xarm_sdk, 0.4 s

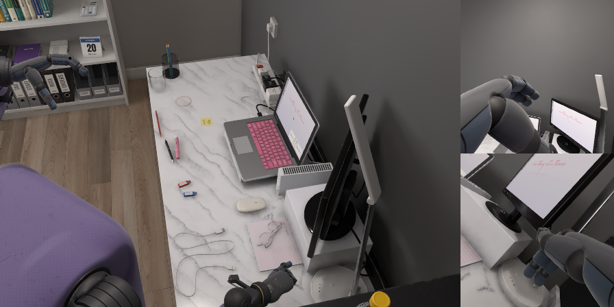R 460 -460 134, 45 -23 -86, 76 -40 50, 0, tips 45 85 67, 26 41 107, 7 41 107. L 329 80 692, 17 -78 -60, -92 8 -37, 83, tips 17 11 104, 26 -92 107, 7 -92 107. Camera -114 -643 1286, 58 38 -73, 55 -84 0
right.set_servo_cartesian([460.0, -460.4, 134.0, 149.7, -0.2, 62.4])
right.set_gripper_position(0)
right.move_thumb(44.7, 84.5, 67.0)
right.move_index(26.3, 40.7, 106.7)
right.move_middle(7.2, 40.7, 106.7)
left.set_servo_cartesian([329.5, 79.8, 692.1, -148.0, -45.3, -119.1])
left.set_gripper_position(850)
left.move_thumb(16.7, 10.8, 104.2)
left.move_index(26.3, -91.8, 106.6)
left.move_middle(7.2, -91.8, 106.6)

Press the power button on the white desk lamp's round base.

right.set_servo_cartesian([486.0, -478.4, 86.1, 147.3, 0.2, 61.1])
right.move_thumb(45.1, 84.7, 66.8)
right.move_index(26.3, 40.1, 106.9)
right.move_middle(7.2, 40.1, 106.9)
left.set_servo_cartesian([329.9, 79.8, 691.4, -148.0, -45.3, -119.1])
